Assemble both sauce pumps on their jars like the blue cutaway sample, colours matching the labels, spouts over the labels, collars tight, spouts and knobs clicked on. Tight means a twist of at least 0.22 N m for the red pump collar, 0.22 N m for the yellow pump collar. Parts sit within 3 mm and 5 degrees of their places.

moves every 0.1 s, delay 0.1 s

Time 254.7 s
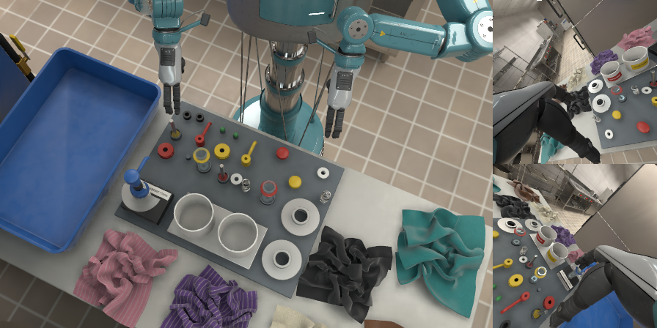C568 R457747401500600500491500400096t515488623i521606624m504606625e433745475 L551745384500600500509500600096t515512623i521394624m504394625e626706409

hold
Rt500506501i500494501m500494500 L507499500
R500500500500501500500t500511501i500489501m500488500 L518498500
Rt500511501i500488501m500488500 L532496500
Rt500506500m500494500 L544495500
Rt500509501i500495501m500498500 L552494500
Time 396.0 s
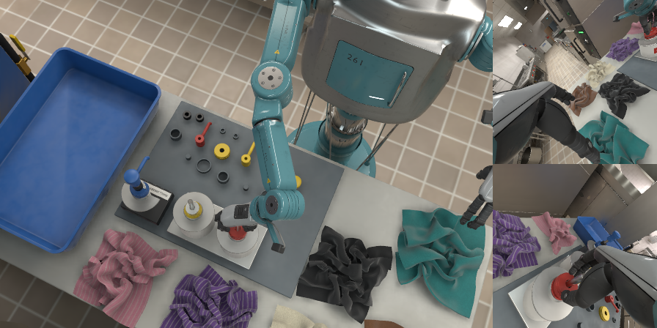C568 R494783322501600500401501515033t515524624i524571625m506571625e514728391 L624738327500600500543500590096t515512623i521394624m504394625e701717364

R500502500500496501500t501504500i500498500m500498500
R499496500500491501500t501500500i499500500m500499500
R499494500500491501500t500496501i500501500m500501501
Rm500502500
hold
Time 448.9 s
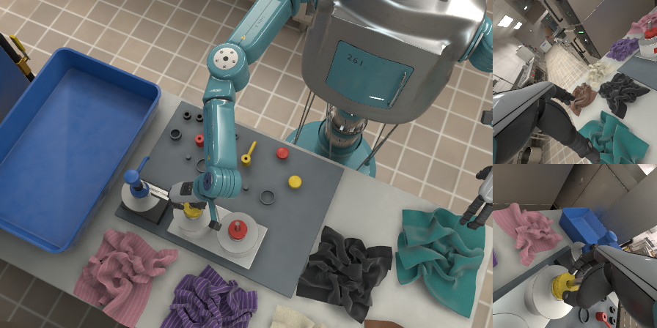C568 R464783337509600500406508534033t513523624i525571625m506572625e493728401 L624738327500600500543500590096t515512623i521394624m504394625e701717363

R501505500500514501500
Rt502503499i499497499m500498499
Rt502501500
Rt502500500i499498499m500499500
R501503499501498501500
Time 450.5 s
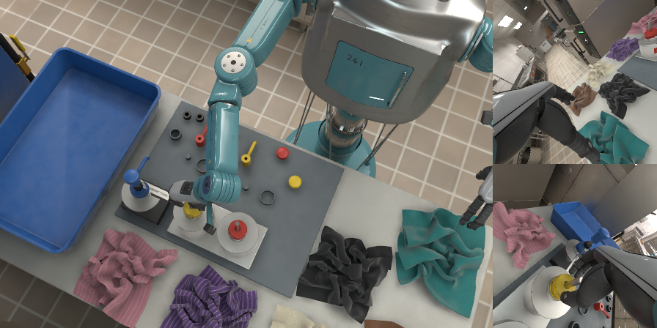C568 R464781337508600500407507536037t515521625i524573625m507573625e494727400 L624738327500600500543500590096t515512623i521394624m504394625e701717364

hold
R499500499500482500500t500502500
R500500499500465500500t501506499i500498500m500498500e462500528
R499500501500456500500t500502500i500501500m499500500
R500500501500450499500t500504499i500498500m500498500
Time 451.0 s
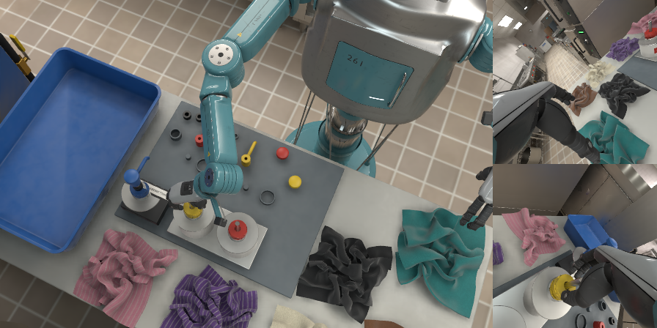C568 R464781336506600503400507497033t515524624i524572625m506572625e482727409 L623738327500600500543500590096t515512623i521394624m504394625e701717364

R501500500500445499500t500498500m500499500
R501500499500443499500e471498537
R501500500500443499500
R500500500500443499500
R500500500499445499500e489498519
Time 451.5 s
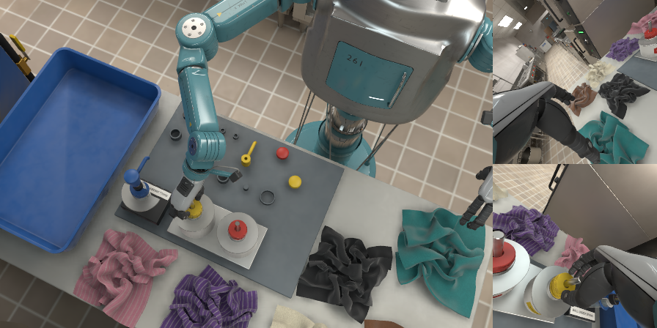C568 R464781337501600509450508414033t515523624i524571625m506571625e469727427 L624738327500600500543500590096t515512623i521394624m504394625e701717364

R500500499499449499500
R500499499499453499500
R500500500499454499500
R500500500499454500500
R500503500500461500500
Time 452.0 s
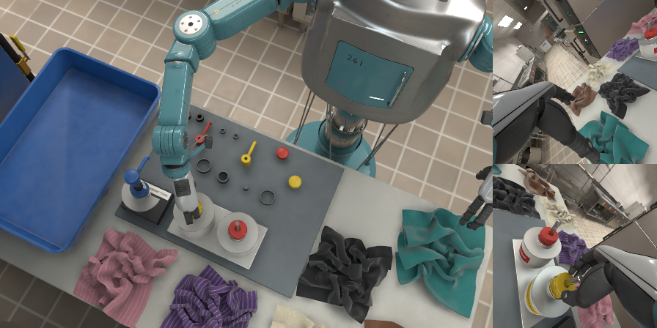C568 R464781337495600506534507406033t515523624i524571625m506571625e470729425 L624738327500600500543500590096t515512623i521394624m504394625e701717364

R501509499500482500500
R500513500500506500500
R499511501501527501500e489500518
R497510502501539501500e486494521
R497509502501544500500m500504503
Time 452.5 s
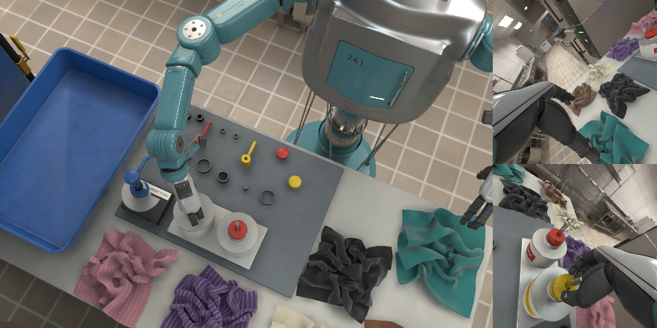C568 R464783336496600505519506402032t515523624i524571625m506568623e469729427 L624738327500600500543500590096t515512623i521394624m504394625e701717364

R498509503502545500500m500505504e495499510
R498509503502546500500e501504499
R498509503502551500500m500506504e506504491
R498510503501555500500m500506504e511502481
R499510502501558500500m500506504e518503472
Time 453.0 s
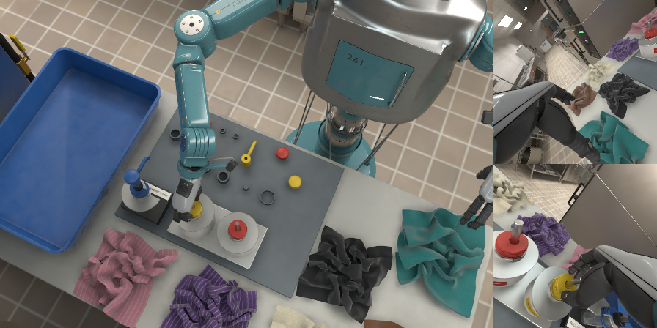C568 R464782336502600506437506422033t515523624i524571625m506569624e470728425 L624739327500600500543500590096t515512623i521394624m504394625e701717364

R499510502501558500500m500507504e524504467
R499510502501558499500m500508505e531504462
R499509503502557499500
R500509503502547499500m500509505
R501510502501536500500m500510505
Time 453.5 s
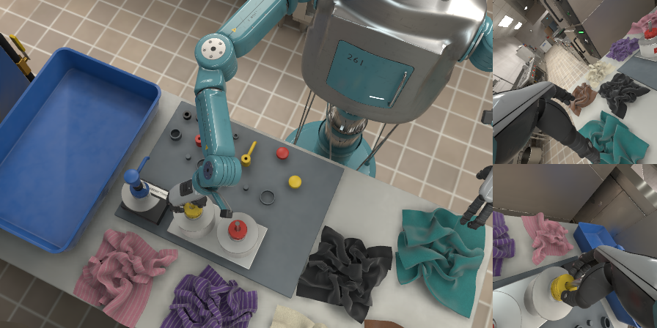C568 R464782336507600501401507515032t515523624i524571625m506569625e485728407 L624739327500600500543500590096t515512623i521394624m504394625e701717364

R500510501500530500500
R500510501500527500500
R501510501501518499500m500511504
R501510500
Rm500512504
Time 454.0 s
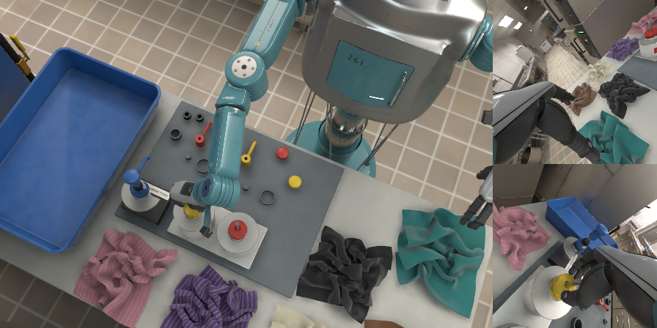C568 R464782337507600500411507545033t515523624i524571625m507570625e501727396 L624739327500600500543500590096t515512623i521394624m504394625e701717364

R499510500499500500500
hold
hold
R498503499500495499500t500498500i500502500m499514504
R498498499500490499500m499515504
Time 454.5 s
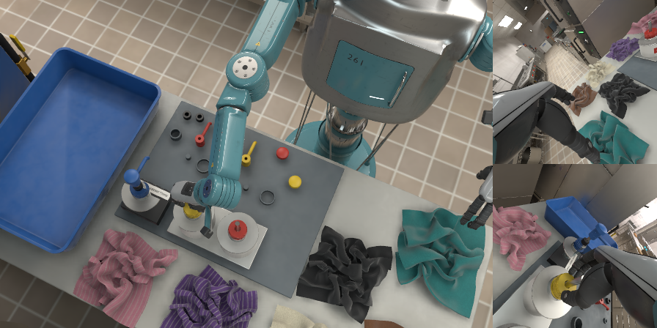C568 R464782336507600500410506542034t515522624i524571625m506571625e499727397 L624739327500600500543500590096t515512623i521394624m504394625e701717364

R497497500499492499500
Rm500497498
Rm501490497
Rm501490497
hold
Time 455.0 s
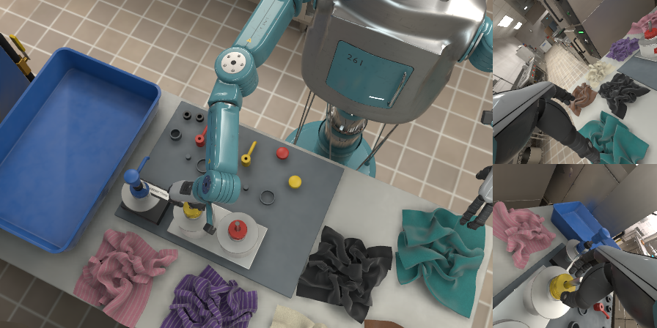C568 R464781337508600500407507536039t515521624i524573625m506575626e494727400 L624738327500600500543500590096t515512623i521394624m504394625e701717364

hold
R500500500500483500500
R500500499500466500500t500505499i500497499m500497499e462500529
R499501501500456500500t500502500i500498500m500498500
R500501500500450500500t500505499i500498500m500497499
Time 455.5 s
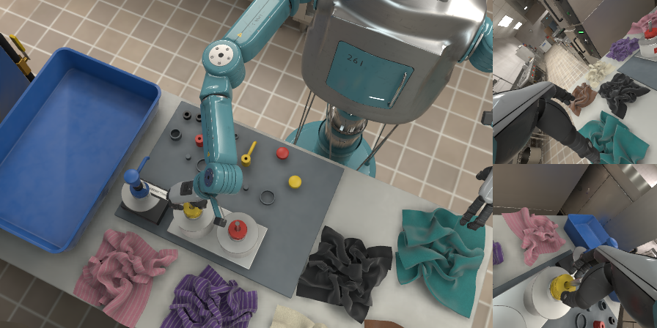C568 R464781336507600503400507497033t515523624i524571625m507572625e482727409 L624738327500600500543500590096t515512623i521394624m504394625e701717364

R501500500500445500500t500499501i500501501m500500501
R501500500500442499500t500502500i500499500m500499500e470499538
R501501500500442499500t500498500i499500500m500500501
R500500500499444499500t500499500i500499500
R500500500499446499500e489498518
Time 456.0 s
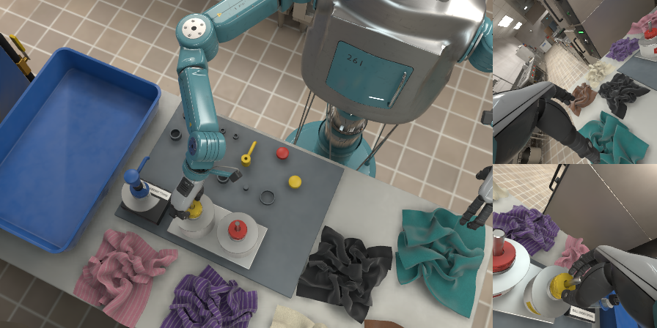C568 R464782337501600508450508414033t515523624i523571625m507571626e469728427 L624738327500600500543500590096t515512623i521394624m504394625e701717364

R500499499499449499500
R500499499499452499500
R500501500500454500500i500501500
R500500500500454500500
R500502499500461500500
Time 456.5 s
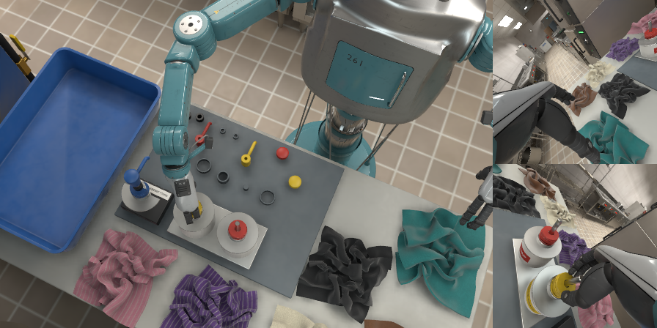C568 R464781337495600506534508406033t515523624i524571625m507571626e470729425 L624738327500600500543500590096t515512623i521394624m504394625e701717364

R501509499499482500500
R500513500500506500500
R499511502501527500500e488499518
R497510503502539501500m500504502
R497510503502544500500m500505502
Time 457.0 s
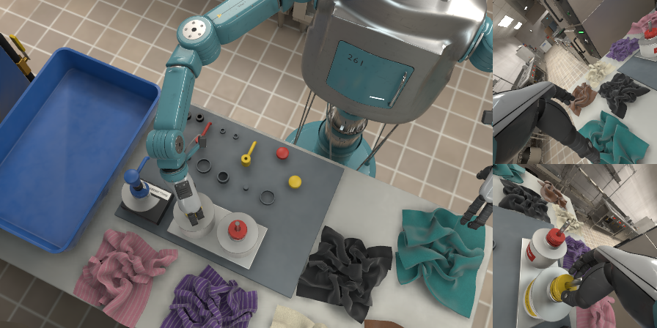C568 R464783336496600505519506402033t515523624i524571625m507569624e469729427 L624739327500600500543500590096t515512623i521394624m504394625e701717364

R498510503501545500500e495500508
R498510503501546500500m500505503e500504500
R498510503502551500500
R498509502502555500500m500505504
R499509502502558500500
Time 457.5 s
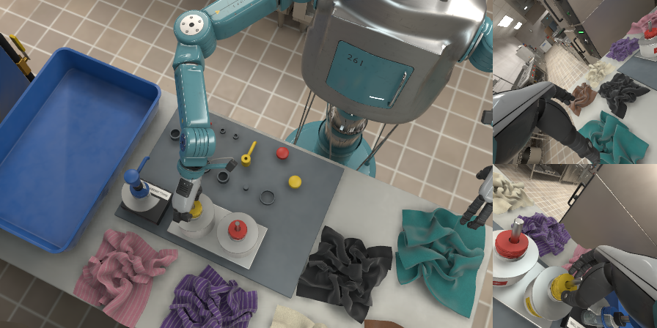C568 R464783336502600506437506422033t515522624i524571625m507569623e470728425 L624738327500600500543500590096t515512623i521394624m504394625e701717363

R499509502501559500500m499506504
R500510502501559500500m499507505
R500510502501556500500e537502461
R501509503501546499500m500508505
R501510502501535499500
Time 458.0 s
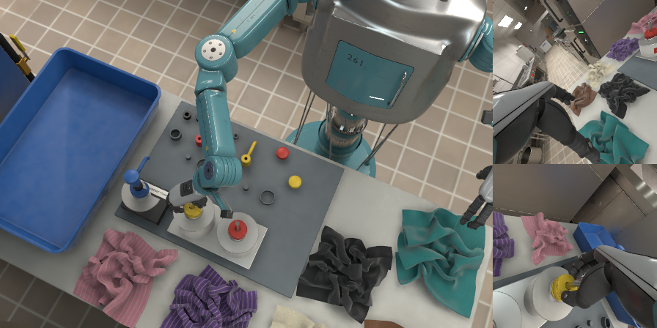C568 R464783336507600501401507509033t515522624i524571625m506570625e485729407 L624738327500600500543500590096t515512623i521394624m504394625e701717363

R500510501501529499500m500508504
R500510500500527500500
R501510500500519500500m500509504
hold
R500510500m501509504
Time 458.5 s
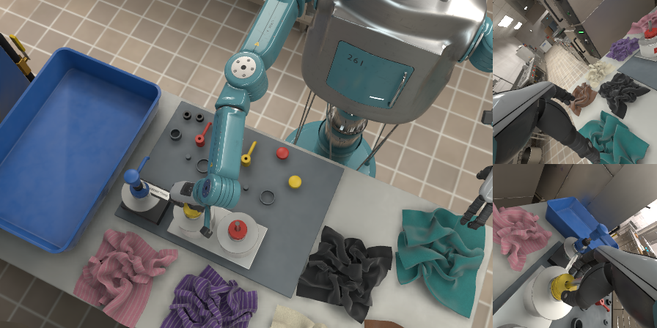C568 R464783337507600500411506545033t515522624i524571625m506570625e500727396 L624738327500600500543500590096t515512623i521394624m504394625e701717363

hold
Rm500510504
Rt500498500i500502500m500512504
R500505499499496499500m500513504
R499498499499491499500
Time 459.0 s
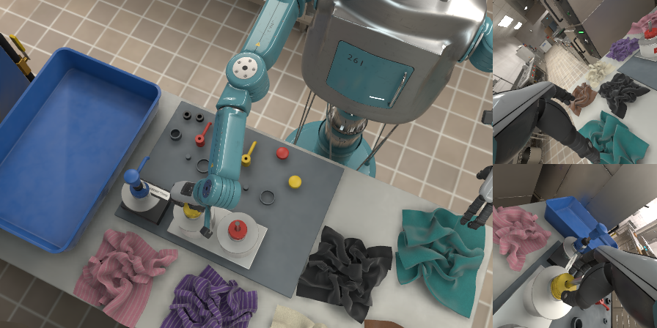C568 R464782337507600500410506543036t515521624i524573625m506572625e499727397 L624739327500600500543500590096t515512623i521394624m504394625e701717364

R498497500499492499500m500512504
hold
R499499499499499500500m500494498
Rm500491496
R499500500500498500500t500501500i500498500m500490497
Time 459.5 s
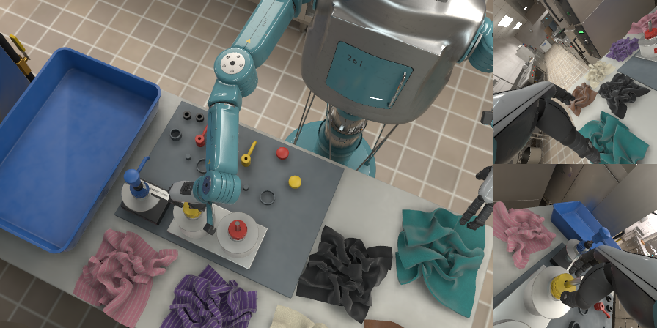C568 R464782336508600500407507536040t515521624i524573625m506577627e494728400 L624738327500600500543500590096t515512623i521394624m504394625e701717363

R499500499500486500500t500502500m500495498
R500500499500470500500t501500500i500499500
R500500500500459500500t500502500i500498500m500498500e461500533
R500501501500451500500t501508499i499495499m500496499
R500500500500446500500t500502500i500498500m500499500
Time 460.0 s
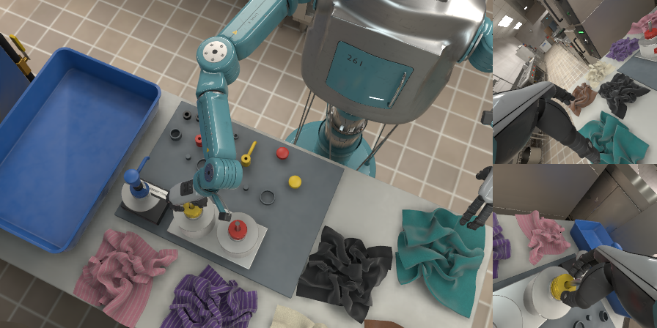C568 R464782336506600504402507481032t515524624i524570625m506571625e479728412 L624738327500600500543500590096t515512623i521394624m504394625e701717364

R501500500500443499500t500499500i500501500
R501500500500442499500e476499533
R500500500500442499500
R500500500499444499500e487495520
R500500499499448499500
